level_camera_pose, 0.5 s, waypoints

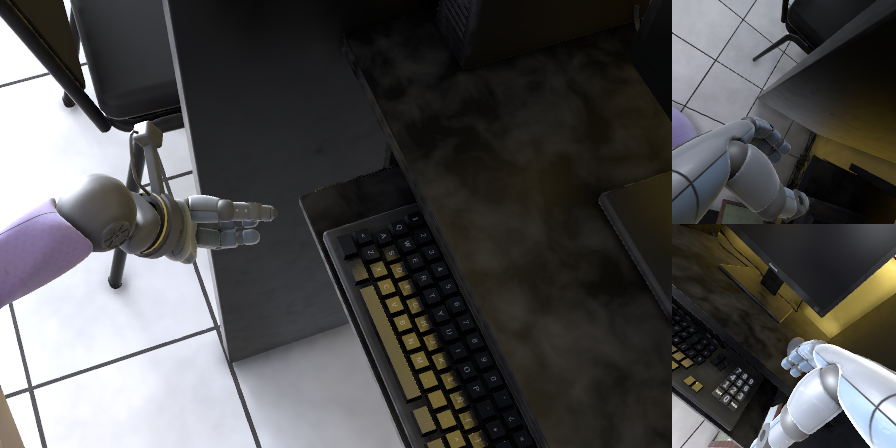R 176 733 122, 0 100 0, 93 0 36, 83, tips 17 -11 104, 26 92 107, 7 92 107. L -61 893 524, 94 28 18, 32 -92 -25, 48, tips 17 -8 106, 26 -71 107, 7 -71 107. Camera 918, 2 86 50, 100 -3 0
R544683281500600500593500536083t500500500i500500500m500500500 L485723381594528518532408475048t500500500i500500500m500500500

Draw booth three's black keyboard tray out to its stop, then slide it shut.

L489732384585526546523403512048
